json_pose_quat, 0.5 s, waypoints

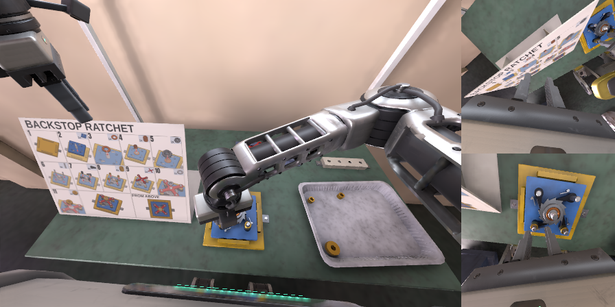R 242 30 96, 0 1 -100, 36 -93 -1, 27. L 345 304 331, 0 0 -100, -73 -68 0, 30. Base. Head 4 50. Camera 117 6 501, 64 4 -77, 7 -100 0
{"right": {"position": [0.242, 0.030, 0.096], "rotation": [0.005, -0.984, -0.181, -0.001], "gripper": 0.027}, "left": {"position": [0.345, 0.304, 0.331], "rotation": [0.002, -0.917, 0.399, -0.002], "gripper": 0.030}, "base": [0.000, 0.000, 0.000], "head": [0.068, 0.872]}

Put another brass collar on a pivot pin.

{"right": {"position": [0.297, -0.138, 0.110], "rotation": [0.002, -0.984, -0.181, 0.000]}, "left": {"position": [0.345, 0.303, 0.331]}, "head": [0.065, 0.872]}
